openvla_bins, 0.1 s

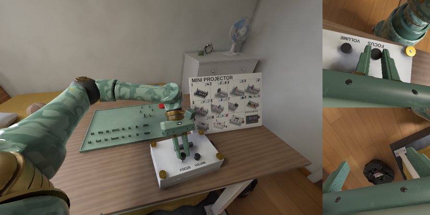R 527 310 85, 0 82 58, -100 -2 2, 110. L 76 161 412, 19 98 -8, -96 16 -23, 21. Base. Head 36 35. Camera 1283, 0 -82 -58

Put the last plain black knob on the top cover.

128 128 128 128 128 128 255 128 130 128 128 126 125 0 128 128 128 128 128
